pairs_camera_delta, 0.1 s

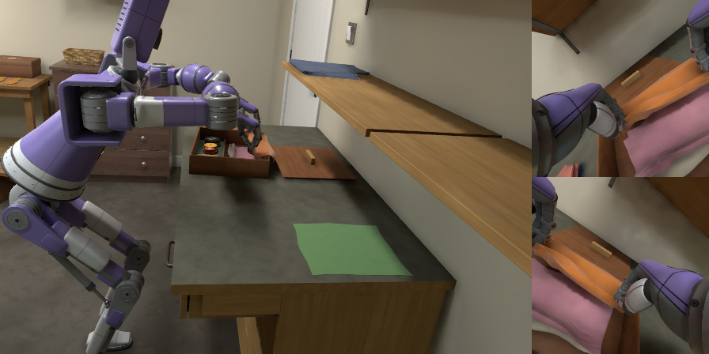R -58 -115 1550, 6 92 39, 100 -8 3, 0, tips 16 49 121, 20 56 125, 4 54 124, -13 51 122. L -66 -190 1724, 5 92 39, -100 7 -2, 0, tips 17 -47 121, 21 -61 126, 4 -57 125, -13 -54 122. Base. Camera 585, 9 -92 -38

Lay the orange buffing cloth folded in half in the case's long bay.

R: position x=-14 y=+11 z=+3 rotation rx=-0.2 ry=+0.3 rz=-0.8 grip=+1 thumb thumb_x=+1 thumb_y=+13 thumb_z=-6 index index_x=+0 index_y=-15 index_z=-6 middle middle_x=+1 middle_y=-4 middle_z=-2 ring ring_x=+0 ring_y=+1 ring_z=+0 | L: position x=-14 y=+11 z=+4 rotation rx=-0.2 ry=+0.3 rz=-0.9 grip=+1 thumb thumb_x=+0 thumb_y=-14 thumb_z=-7 index index_x=-1 index_y=+16 index_z=-6 middle middle_x=+0 middle_y=+6 middle_z=-3 ring ring_x=+0 ring_y=+0 ring_z=+0 | base forward=+0 left=+0 turn_left=+0.0
